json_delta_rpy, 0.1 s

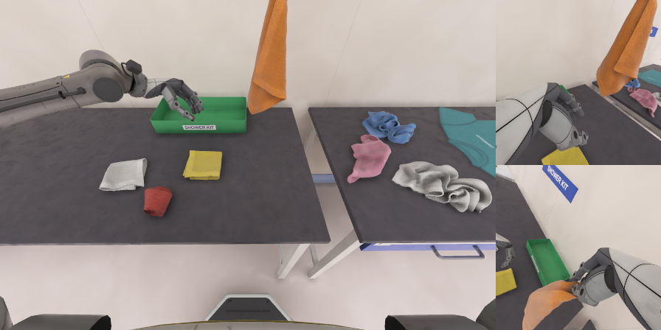R 729 -84 558, 0 0 -100, 85 53 0, 0, tips 19 49 132, 27 63 137, 5 57 135, -12 52 132. L 639 168 278, -17 -60 -78, -96 29 -2, 29, tips 15 -28 135, 24 -73 136, 6 -74 135, -11 -75 131. Base. Head 0 49. Camera 134 1 605, 66 0 -75, 0 -100 0

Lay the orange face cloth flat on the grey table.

{"right": {"position": {"x": 0.6, "y": -0.5, "z": -0.1}, "rotation": {"roll": 0.2, "pitch": 0.0, "yaw": 2.0}}, "left": {"position": {"x": -0.5, "y": -5.1, "z": -1.8}, "rotation": {"roll": -3.1, "pitch": 0.2, "yaw": 2.3}}}
